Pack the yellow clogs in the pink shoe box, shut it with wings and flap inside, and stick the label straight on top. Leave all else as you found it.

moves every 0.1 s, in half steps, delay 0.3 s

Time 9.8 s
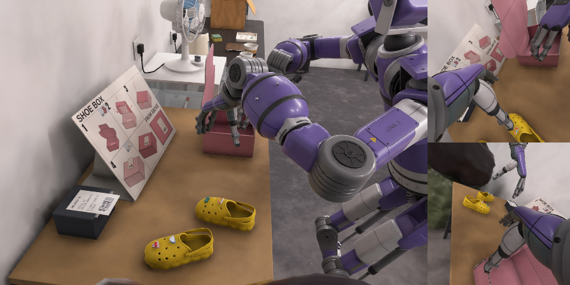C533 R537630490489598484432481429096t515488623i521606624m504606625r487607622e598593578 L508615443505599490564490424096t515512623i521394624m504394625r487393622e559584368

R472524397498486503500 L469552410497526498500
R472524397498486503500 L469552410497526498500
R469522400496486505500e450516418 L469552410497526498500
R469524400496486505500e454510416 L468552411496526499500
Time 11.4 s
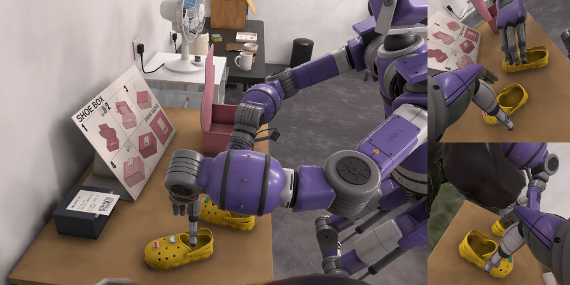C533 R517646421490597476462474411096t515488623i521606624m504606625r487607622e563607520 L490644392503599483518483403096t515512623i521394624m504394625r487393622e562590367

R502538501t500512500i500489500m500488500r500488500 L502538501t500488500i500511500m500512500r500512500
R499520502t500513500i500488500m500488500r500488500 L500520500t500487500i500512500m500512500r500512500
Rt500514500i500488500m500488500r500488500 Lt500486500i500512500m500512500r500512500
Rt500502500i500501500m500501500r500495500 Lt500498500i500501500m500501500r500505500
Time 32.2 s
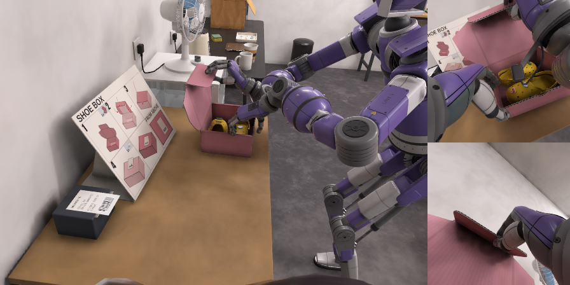C533 R500606538402513515487401501000t514538624i517550624m501551625r486550622e597617589 L534643504502597526599501488068t515494624i521412625m504412625r487411621e588600419

R508496499495500486500t501508498i501496499m501497499r501498499 Lt500491500i500508500m500508500r500509500
R520482498493500477500t500499500i499500500m500501500r500501500 L500504500t500487500i500512500m500512500r500512500
R526470495493500469500t500499500i497501500m499502500r499501500 L500500500t500488500i500512500m500512500r500512500
R529460495495500468500t500499500i499502500m499502500r499502500 L498496499t500497500i500501500m500501500
R534456496496500469500t500499500i499503500m499503500r500503500e494480518 L493484492504502498500t501487498i500507499m500504499r500506500
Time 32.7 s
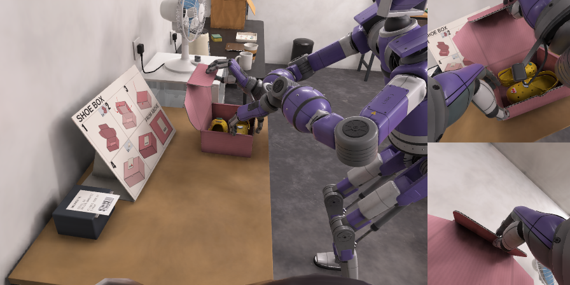C533 R501604538403518514482402502000t514537624i519551625m502551625r487550622e598617590 L534643504502597525599501488058t515489624i521416626m504416625r487414622e588600419

R539456495495500471500t500495500i500507500m500507500r500505500e492478514 L486472482508504499500t502476494i500513497m500507498
R547458499494500475500t501490499i501513500m500511499r500511499e495482513 L478464463517504498500t503469491i499519496m500511498
R551460507493498479500t501486500i503516501m501513500r499517501e498484519 L469456445524502496500t499508502i500498501m500501501
R548464523488496476500t501488500i502514501m502513500r501517500e504480531 L460448434526500495500
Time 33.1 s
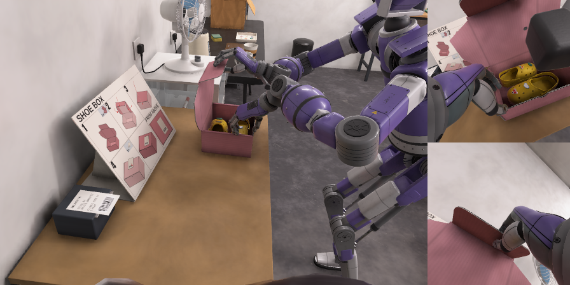C533 R507598537408537513464407505003t514535624i517553625m501554625r486553622e598614594 L534641503504596526599500487043t515481624i521423625m504422625r487424622e588599418

R541464542482492471500t500493500i503509500m502510500r501510500 L453438433525500497500
R530466559476490463500i502504500m502506500r502505499 L449430442520500498500
R522472573473488456500 L447424454511500499500
R514478579470486451500e527448567 L445416467506500499500
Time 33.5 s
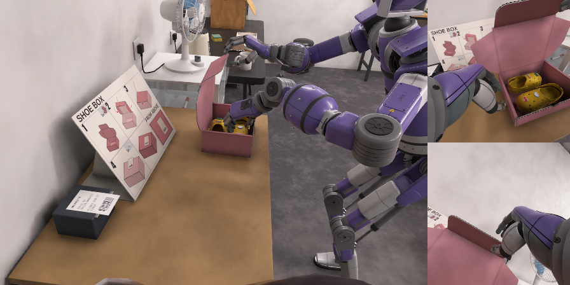C533 R519589539417555508445417511033t515521624i519571626m502569625r486571622e598610599 L526630492507590542599500485032t515475624i521429625m504427625r487426622e594593410

R504486579468486450500e531448565 L443412478
R490496578468486450500 L443418491
R477506578468486450500 L439426500
R464518576469486453500 L434444510500500497500
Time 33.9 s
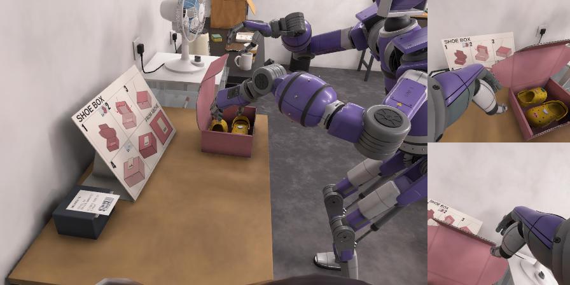C533 R524585552435576491424437518038t515520624i521573625m504573625r488574621e603602612 L517616484507587549599500485038t515480625i521427626m504427626r487426622e594587407

R455526571470486457500 L432462515499498494500
R444534565474488459500 L424484519499498494500
R440540554479492466500 L426502521498500496500e450478570
R436546539487496475500 L455508513498500496500e470484545
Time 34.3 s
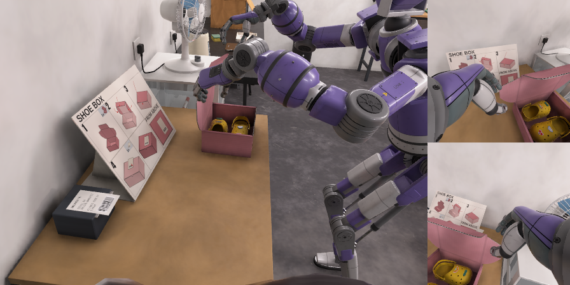C533 R519587569471589464405477519038t515520624i521573625m504573625r488574621e606594619 L502599484509586550599498485038t515480625i521427626m504427626r487426622e584582416

R439548526494498482500 L485502503
R463532512497500490500
hold
R499502502
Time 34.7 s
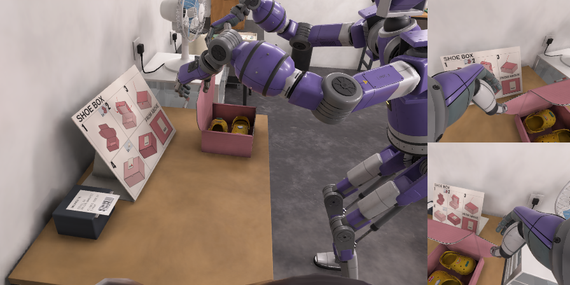C533 R507596580495587450401503515038t515520624i521573625m504573625r488574621e599590614 L490599487513586549599494485038t515480625i521427626m504427626r487426622e574577429

L500502500
hold
hold
R498502499
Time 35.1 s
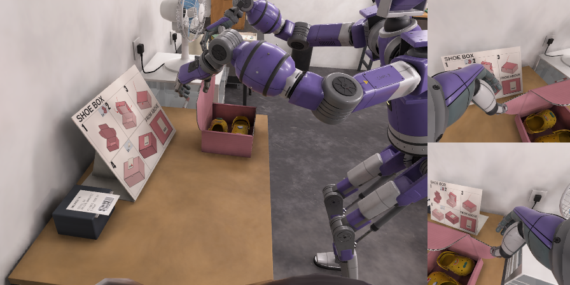C533 R504598581497586450401505515038t515520624i521573625m504573625r488574621e596589611 L490598487512586549599494485038t515480625i521427626m504427626r487426622e574577429

L500502500
R500502500
hold
hold
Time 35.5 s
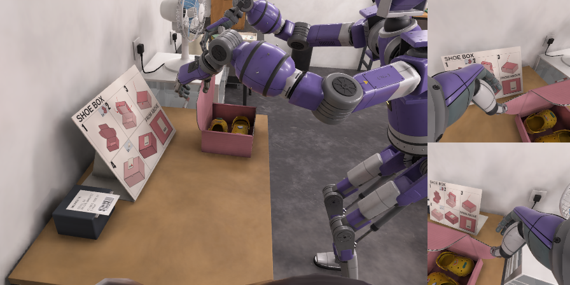C533 R504599580497587450401505515038t515520624i521573625m504573625r488574621e596589611 L490599487512586549599494485038t515480625i521427626m504427626r487426622e574578429

hold
R504520488t500505500i500495500m500495500r500496500 L503520512t500493500i500505500m500506500r500505500
R507540478499502502500 L505540526500502503500
R505552474i500495500r500496500 L505552532t500493500i500506500m500506500r500505500
R503550474502502501500t500504500i500495500m500495500r500496500 L507548531t500494500i500506500m500506500r500505500
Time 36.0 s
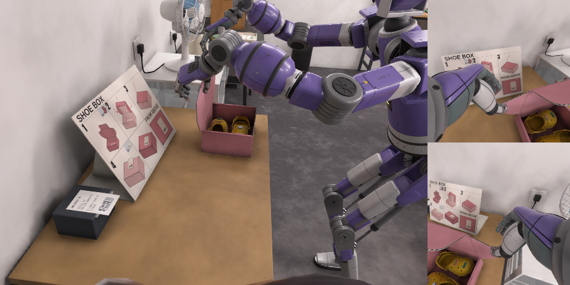C533 R504599580497587450401505515038t515520624i521573625m504573625r488574621e596590611 L490599487512586549599495485038t515480625i521427626m504427626r487426622e574578429

R501544476500502500500i500495500m500495500r500496500 L506544525500502500500t500495500i500506500m500506500r500505500
R502536478t500503500i500495500m500495500r500496500 L504536521t500495500i500506500m500506500r500505500
R501524486t500503500i500495500m500495500r500496500 L502524514t500495500i500506500m500506500r500505500
R499512492t500503500i500495500m500495500r500496500 L504514508t500495500i500506500m500506500r500505500
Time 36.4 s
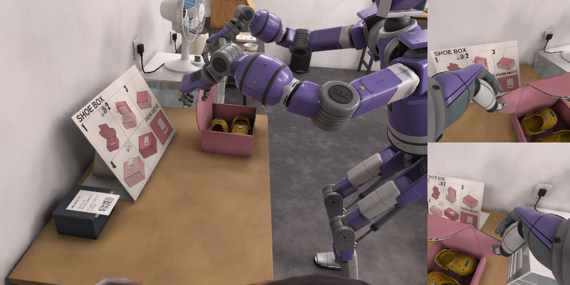C533 R505609575496587450401504516026t515526624i521566625m504567625r488568621e598596611 L492609493512587549599496484022t515471625i521435626m504435626r487433622e574583430

R500506497t500504500i500495500m500495500r500496500 Lt500495500i500506500m500506500r500505500
Rt500504500i500494500m500495500r500496500 Lt500495500i500506500m500506500r500505500
Rt500504500i500494500m500495500r500496500 Lt500495500i500506500m500506500r500505500
Rt500504500i500494500m500495500r500496500 L499500502t500494499i500505499m500505499r500505500
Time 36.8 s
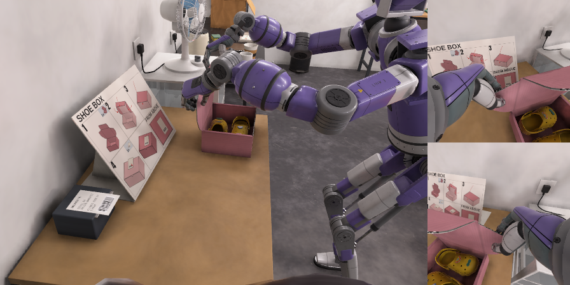C533 R505614572495586450401504517016t515529624i521560626m504560625r488563621e599599610 L492614496512587549599496483008t515465625i521442626m504442626r487439622e574586431

Rt500504500i500494500m500495500r500496500 Lt500494498i500504498m500503498r500508500
Rt500504500m500495500r500496500 Lt502481492i499510495m500505496r500508500
Rt500504500i500498499r500496500 Lt504470486i499515493m501508495
Rt500502500r500496500 Lt504467483i499517492m501509495r501506497
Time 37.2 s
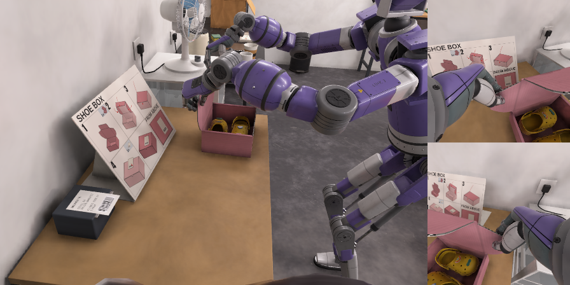C533 R505614572495586450401504517005t515534624i521554626m504555625r488559621e599599610 L492614496512587549599496483000t515462625i521447626m504447626r487445622e574586431

Rt501511496i500491497m501497498r500491500 Lt504468484r502507497
Rt503522491i499484494m501494496
Rt504530485i498479490m501491494 L500498500
Rr501495498 L500496500m500508496
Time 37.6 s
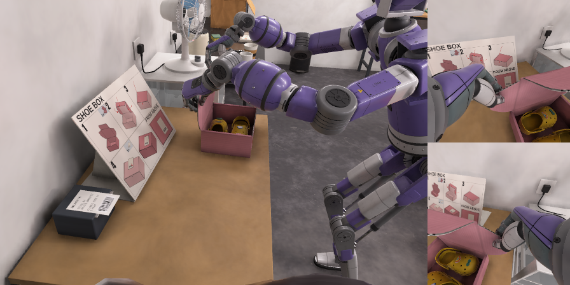C533 R505614572495586450401504517001t515536625i521552626m503552626r488554621e599599610 L492614496512587549598496483000t515460624i520448625m505448625r487449623e574586431

Rt503531485i495480490m501491496r501495497
Rr501494497
Rr501495498
hold
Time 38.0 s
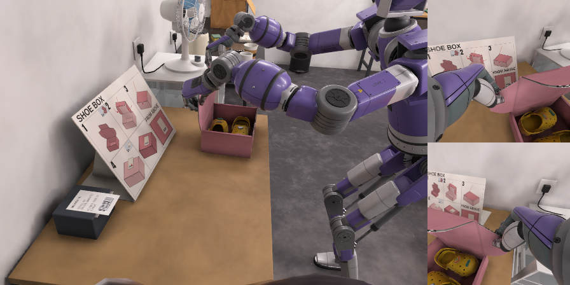C533 R505614572495586450401504517000t516538624i521550625m504550624r488549622e599599610 L492614496512587549598496483000t515460624i517448625m505448625r488450622e574586431

R506500499502506501500 L506500499499494502500i503518491
R512500497502516504500 L514500498499484504500
R522500494502526507500e528512519 L522500497501474506500
R526502493501530508500 L530500498502468507500t503469484i501517492r501506497
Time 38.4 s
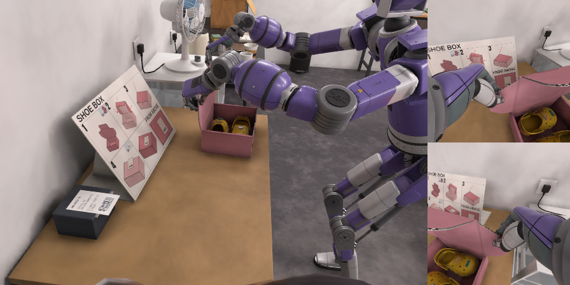C533 R505614572495586450402504517000t516538624i521550625m505549625r488548622e599599610 L492614496512587549599496484000t515460624i517448625m504448625r488450622e574586431

R527502491501534508500 L531502499504466508500
R530502488501536508500 L532504502503464510500
R530504485500538510500m499492496r501494497 L532504502504464508500
R528508487498538509500 L532504505504462508500
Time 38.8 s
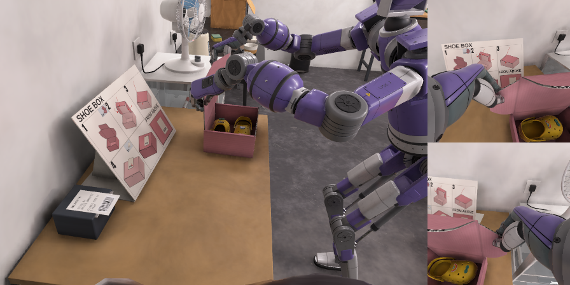C533 R509614571481586453406498535000t516538624i521550625m505549625r488548622e604602613 L497614496498587550600501503000t515460624i519448625m505448625r487450622e578587425

R528508484498538509500 L531506506505462509500e507514498
R526510483498538509500 L529506508505462509500m500507497
R522510482497538508500 L527506508505462507500
R520512480495538506500 L527508511506462505500
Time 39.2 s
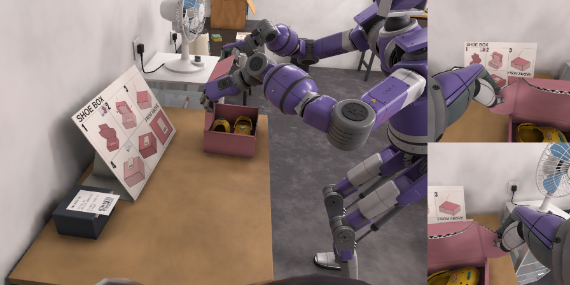C533 R515614569463584461420492559000t515538624i521550625m503549625r487548622e609607614 L503614496478584549595508529000t515460624i518448625m505448625r487450622e582590421

R519512479495538506500 L525508514506460505500
R517512475496538505500e478522457 L523508516508460503500
R513512474495538503500e473518451 L520506520508462503500
R509512472493536502500m502494497e471516447 L517506524507466501500i501519492
